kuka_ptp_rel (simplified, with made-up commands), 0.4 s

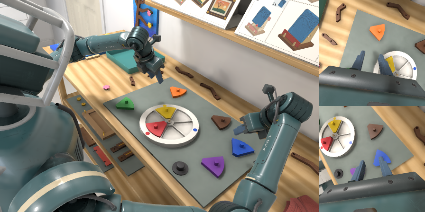R joints 76 38 -43 68 -92 99 -39, 591 -236 120, 16 51 -84, 92 -40 -6, 40. L joints 92 36 -71 99 -110 99 64, 543 156 131, 44 5 -90, 10 -99 0, 40. Torso joints 245. Base. Camera 29 -480 628, 51 60 -62, 79 -62 5

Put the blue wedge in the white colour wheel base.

R: PTP_REL {A1 -0.21, A2 -3.50, A3 -3.52, A4 -6.94, A5 -4.15, A6 -2.95, A7 -7.44}
L: PTP_REL {A1 2.52, A2 1.33, A3 -1.76, A4 -3.57, A5 0.45, A6 3.57, A7 7.06}
SET_torso({t1 1.0})
